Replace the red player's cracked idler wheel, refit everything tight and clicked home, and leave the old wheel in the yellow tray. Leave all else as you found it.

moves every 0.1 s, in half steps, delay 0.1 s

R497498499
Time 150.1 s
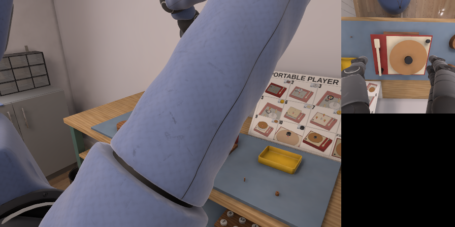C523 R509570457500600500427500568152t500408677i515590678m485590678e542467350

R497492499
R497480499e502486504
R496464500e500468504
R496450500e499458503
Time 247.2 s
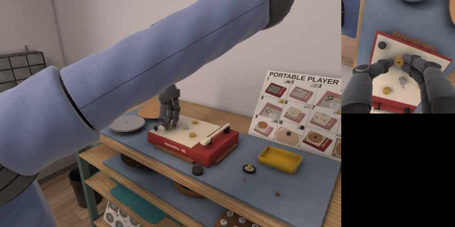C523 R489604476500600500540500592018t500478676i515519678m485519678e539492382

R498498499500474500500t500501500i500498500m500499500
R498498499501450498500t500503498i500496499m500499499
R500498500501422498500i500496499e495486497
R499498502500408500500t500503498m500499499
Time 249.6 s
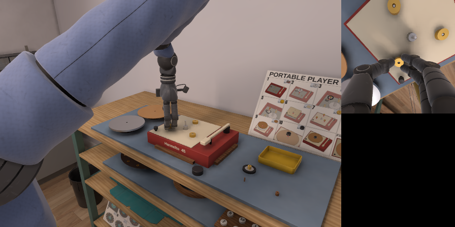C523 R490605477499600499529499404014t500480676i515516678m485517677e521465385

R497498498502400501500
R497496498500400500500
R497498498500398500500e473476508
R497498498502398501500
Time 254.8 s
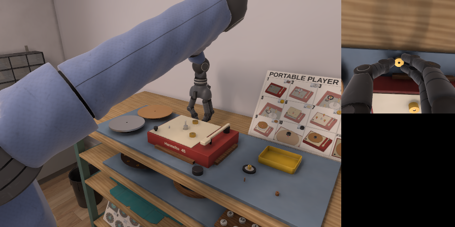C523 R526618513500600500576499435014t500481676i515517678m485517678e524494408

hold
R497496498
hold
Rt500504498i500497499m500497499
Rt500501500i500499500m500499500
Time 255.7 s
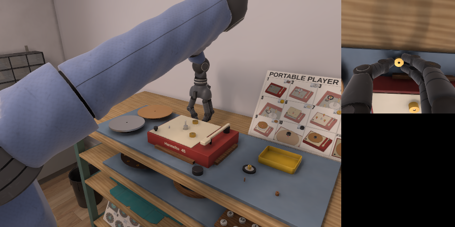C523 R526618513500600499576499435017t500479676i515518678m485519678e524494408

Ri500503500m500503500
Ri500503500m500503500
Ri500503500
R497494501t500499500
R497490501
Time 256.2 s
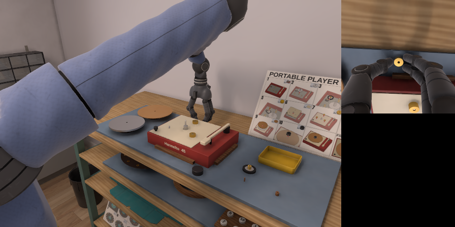C523 R526618513500600499576499435024t500476676i515522678m485523678e524494408

R496482499
R497472498500502500500
R498456496500506500500
R496444492500516500500
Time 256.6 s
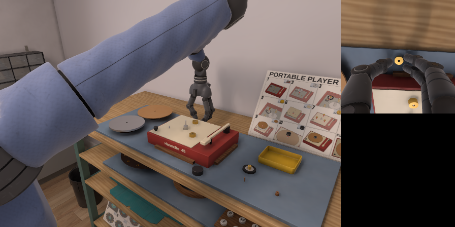C523 R526614513500600500575500434026t500475676i515523678m485523678e524492407

R492432480500546500500
R489428466500578500500
R489442459498592499500e531510461
R489462459497594501500e531522468
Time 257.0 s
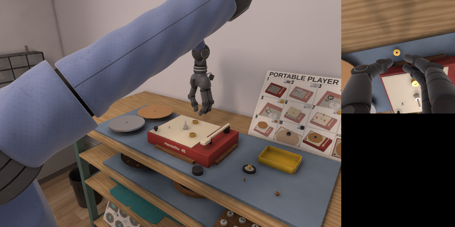C523 R525601509500600500550500413026t500475676i515523678m485523678e526487401

R488478461497594501500e529522471
R485482461497594501500e527520470
R485484461498592499500e526518469
R486488459500592500500e525520471
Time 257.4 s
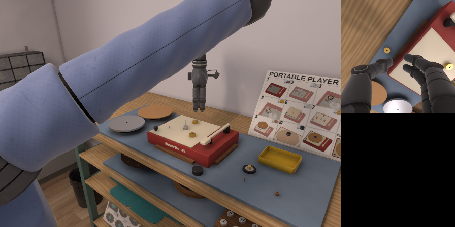C523 R523595500500600500482500402026t500475676i515523678m485523678e533491392

R488490461499592502500e523518470
R488492461499590502500e516506472
R487494465497586501500e511500476
R487496465498584499500e504484476
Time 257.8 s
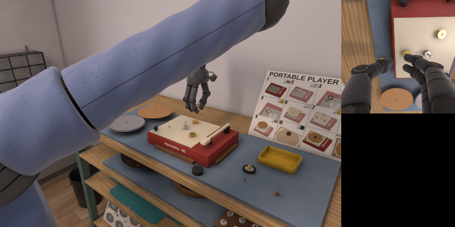C523 R521593492500600501424500435026t500475676i515523678m485523678e538492384

R489496466498582499500e508490474
R487494465500582500500e513504473
R490498464499582502500e509496472
R490498464499582502500e506490473
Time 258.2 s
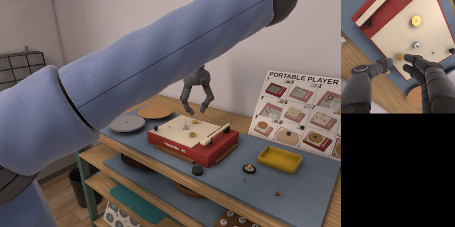C523 R519593484501600500400501492026t500475676i515523678m485523678e540490378

R487496465500582500500e511502473
R487498465500584500500e512504472
R489498463499584502500e505490472
R489496463499586502500e506494473
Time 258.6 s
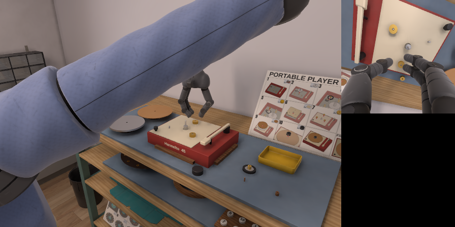C523 R517593477501600500414500552026t500475676i515523678m485523678e542489371

R489498463500586500500e513512473
R487498465500586500500e511504473
R487498462499588502500e503490473
R488498461499590502500e507500471
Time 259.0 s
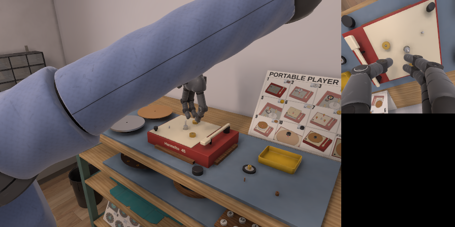C523 R515593469501600500462500593026t500475676i515523678m485523678e543488365

R488502461500592500500e515516467
R487510462500590500500e519528472
R489516463499586502500e517526475
R492526473497566501500e508510484
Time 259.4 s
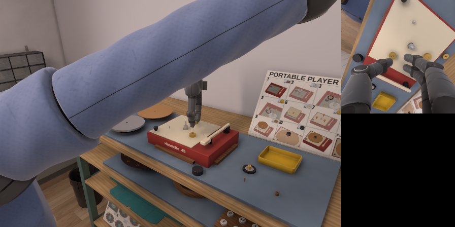C523 R513594460501600501529499596026t500475676i515523678m485523678e546489358

R492530483500542500500e500498493
R493520493500518500500e499496497
Re501502498
hold
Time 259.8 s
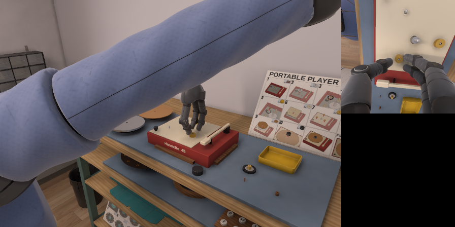C523 R512600456500600500560500580026t500475676i515523678m485523678e546489356

R497496501500500500500
R497496501
R497498501
R497508501500494500500e499498502
R500516500500490500500e496494502
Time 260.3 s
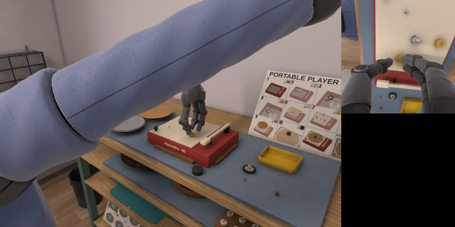C523 R512600456500600500559500580026t500475676i515523678m485523678e546489356

R500518500500492500500e495492504
R497512501e496492502
R497506498e499496502
hold
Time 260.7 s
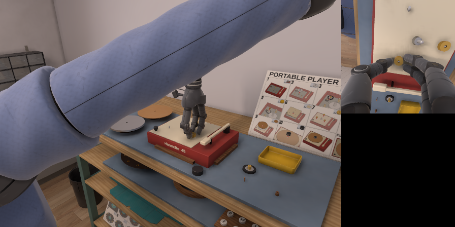C523 R513604456500600500555500583026t500475676i515523678m485523678e545487357

R498498499
hold
Rt500503500i500496500m500496500
Rt500504500i500495500m500495500
R497498501500498500500
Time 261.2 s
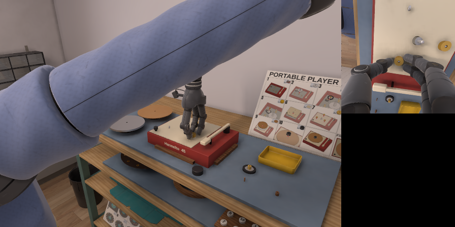C523 R513604456500600500556500583025t500476676i515523678m485523678e545486357

R497498501500494500500t500504500i500496500m500496500
R497498501500492500500t500500501i500499500m500499500
R498498499500484500500t500503499i500498499m500498499
R498498499500468500500t500506497i500496498m500496498
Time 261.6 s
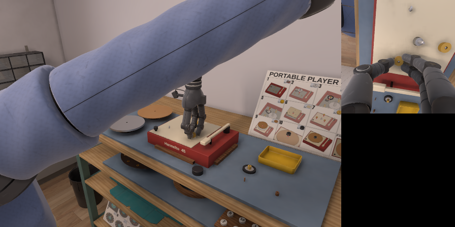C523 R513604456500600500552500585017t500479677i515518678m485518678e545486357

R498498499501440498500t500508497i500494498m500495498e494492501
R497496501501416498500t500503499i500496499m500498500
R497496501500404500500t500504499i500495499m500498500e492484502
R500498500500402500500t500505498i500494498m500497499
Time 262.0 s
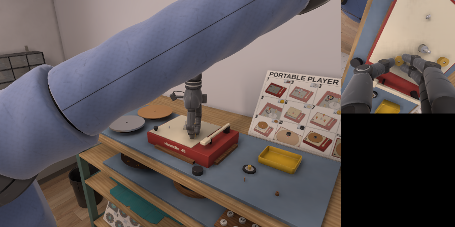C523 R513605456500600500514500599014t500481676i515518678m485516677e544484357

R498498499500402500500t500506498m500496498e492484502
R497498501500402500500i500494498
R497496501500402500500m500496499e492484502
R497498501502402501500e490482501
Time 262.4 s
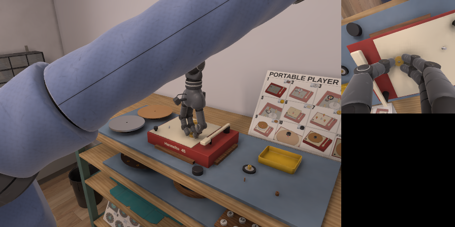C523 R513604456500600500444500583013t500481676i515517677m485516677e541480357

R497498501502402501500
R497498501501402498500e489484505
R497498501501402498500
R497498501500402500500e488482504
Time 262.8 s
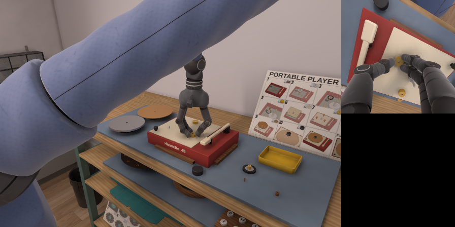C523 R513604457500600500403500524013t500481676i515517677m485516677e539476358

R497498501500402500500
R497498501501402498500e487482505
R496498499500402500500
R496498499500402500500e487480505
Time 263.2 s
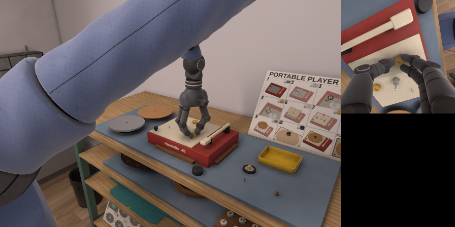C523 R513604457500600500412500452013t500481676i515517677m485516677e535471359

R497498501502402501500
R496498499502402501500e486480507
R496500499500402500500
R496498499501402498500
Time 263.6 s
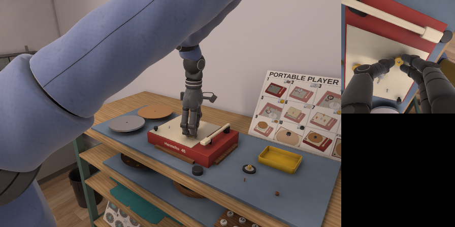C523 R513604457499600500466500406013t500481676i515516677m485516677e532466360

R496498499501402498500e483482508
R497500498500400500500
R497498498500400500500e479478510
R497500498502402501500
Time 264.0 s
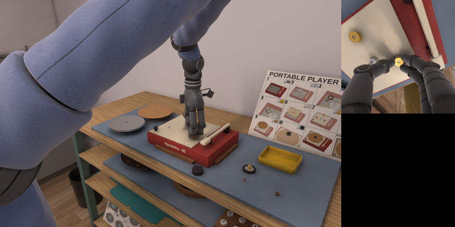C523 R513604457500600500539500408013t500481676i515516677m485516677e527461362

R497500498502404501500e481480511
R497500498500402500500
R497500498501402498500
R497500498500404500500e479482510
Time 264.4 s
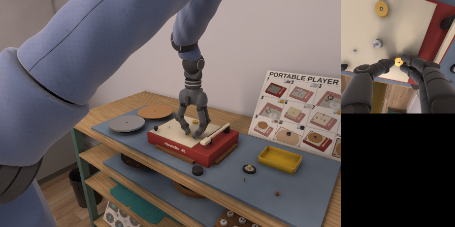C523 R512604457500600500590500457013t500481676i515516677m485515677e522455364

R497498498500416500500i500497499m500495498
R496500499500450500500
R498500499500482500500
hold
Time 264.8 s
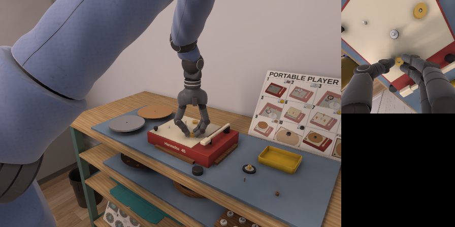C523 R512604457500600499599500513013t500481676i515516677m485516677e518452366

hold
R497498501500504500500t500504499i500497500m500497499e519516493
R497498501500512500500t500501500i500499500m500499500e533530486
R497498501500544500500t500499500i500501500m500501500e567566475
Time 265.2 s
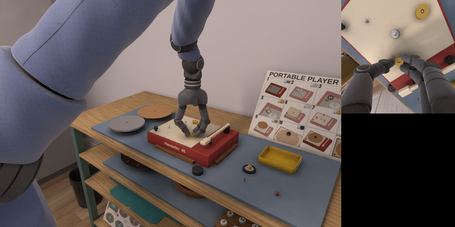C523 R512604457500600499599500514013t500481676i515516677m485516677e519452365

R497496501500578500500t500498500i500503500m500502500e577582472
R499498502500596500500t500497500m500502500
R496496502498600499500
R496496502498598499500m500501500
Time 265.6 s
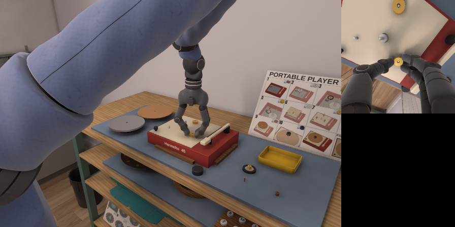C523 R513604457499600500594501467018t500478676i515518677m485517677e531465360

R497496501498596499500i500502500m500502500
R500498500500598500500i500503500m500503500e518528498
R500498500500598500500t500499500
R500498500498598499500m500503501
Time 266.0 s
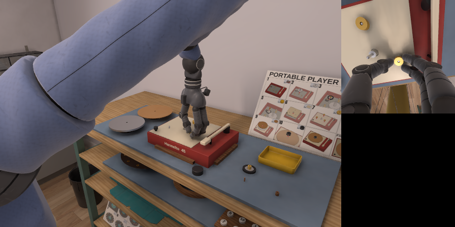C523 R513604457500600500548500412020t500477676i515520678m485519677e535470359

R497498501498596499500e514524500
R497498501498596499500
R497496501500596500500e515522496
R500496500500598500500
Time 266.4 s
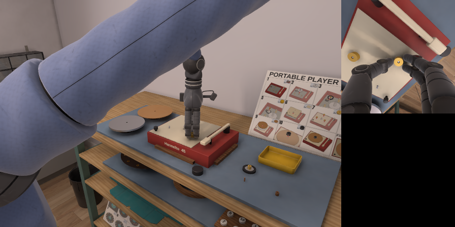C523 R513604457500600500478500403023t500476676i515522678m485522678e538475358

R501496498498596499500
R498498499498598499500e513524499
R497498498500596500500
R497498498500596500500e512522496
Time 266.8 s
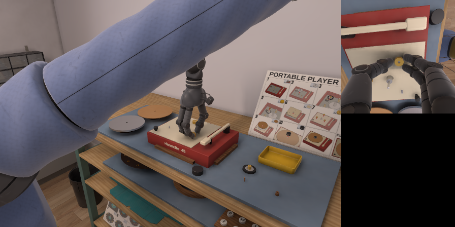C523 R513604457500600500418500442023t500476676i515522678m485522678e541480357

R499498497498598499500
R498498499498596499500e510520500
R497498498500598500500
R497496498500598500500e512520493
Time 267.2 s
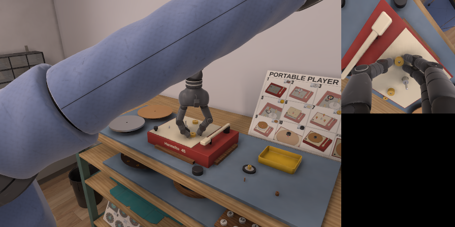C523 R513604457500600500401500510023t500476676i515522678m485522678e543484357

R496496499500596500500
R496496499498596499500e509518501
R497500498497598501500
R496498499500598500500e510522499
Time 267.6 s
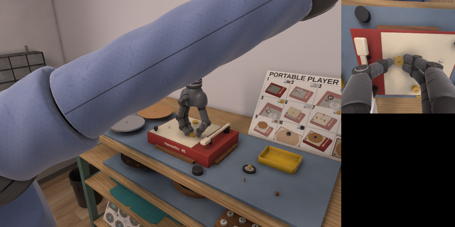C523 R513604456500600500433500574023t500476676i515522678m485522678e545487356

R496498499500596500500
R496496499500596500500e508518498
R496498499500596500500
R496498499498596499500e507516500
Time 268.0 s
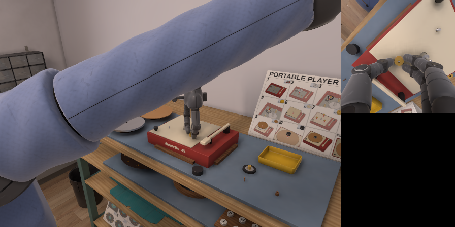C523 R513604456500600500499500600023t500476676i515522678m485522678e547491356

R494498501498588499500
R496496502500554500500
hold
hold
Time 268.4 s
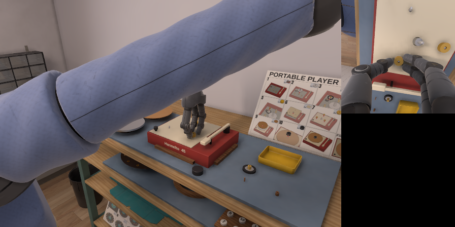C523 R513604456500600500555500584023t500476676i515522678m485522678e548494356

hold
R496498499t500504501i500496501m500495500e497494501
R496500499500498500500e493482500
R497500501500496500500t500504500i500496500m500495500e492480502
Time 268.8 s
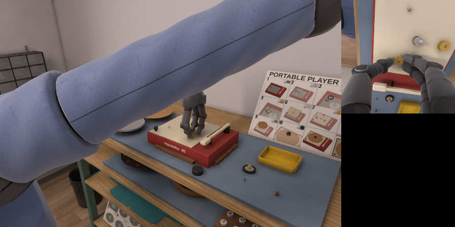C523 R513604456500600500555500583022t500477676i515522678m485522678e548493356

R497498501500492500500m500498499e493484500
R498498499500482500500t500505498i500496499m500497499e496490499
R498498499500468500500t500509497i500494498m500495498
R498498499500440500500m500494498
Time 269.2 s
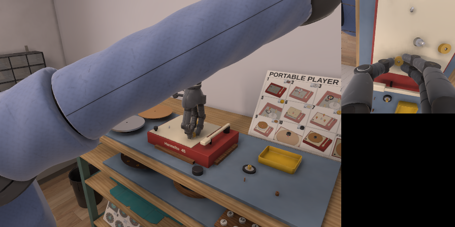C523 R513604456500600500549500587016t500480677i515518678m485517678e546489357

R498498499501416498500t500509497i500494498m500494498e494488498
R500498500501404498500i500493498m500494498
R500496500500402500500e493486500
R500498500500404500500
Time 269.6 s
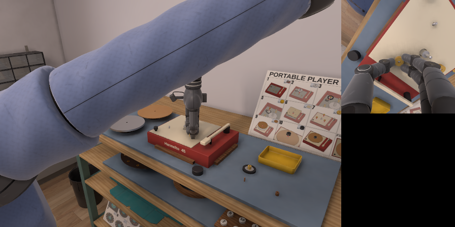C523 R513604456500600500495500600013t500481676i515517678m485517678e544486357

R499498502502408501500e493486500
R499498502502410501500e498496499
R497498501501410498500
R499498502501406498500
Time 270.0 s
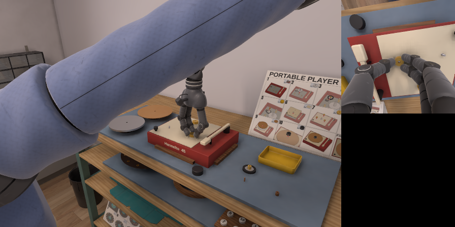C523 R513604456500600500432500574013t500481676i515517678m485517678e543483357

R497498501500404500500
R497498501500402500500e493488503
R497498501500402500500
R497498501500402500500e489482505
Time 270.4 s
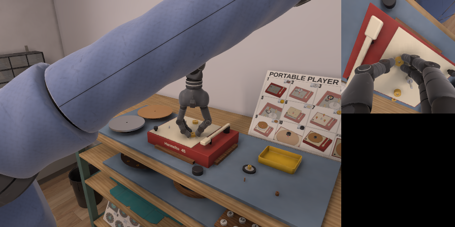C523 R513604457500600500401500511013t500482676i515517678m485517678e542481357

R497498501500402500500
R496498499501402498500e489482502
R496498499503402499500
R496498499502400501500e488482504
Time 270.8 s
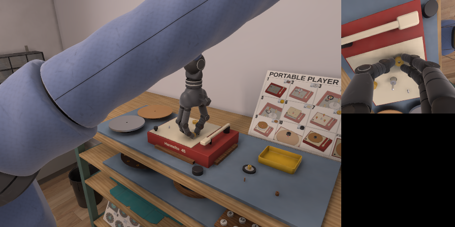C523 R513604457500600500419500442013t500481676i515516678m485517678e539476358

R496498499500402500500
R496498499500402500500
R496500499500402500500e488482507
R496498499500402500500
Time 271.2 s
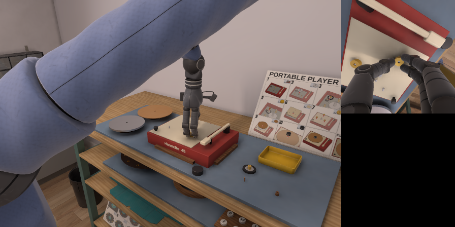C523 R513604457500600500479500402013t500481676i515516678m485517678e536472359

R495498497501402498500e484480506
R497498498503402499500
R497498498500400500500e484480506
R497498498500402500500
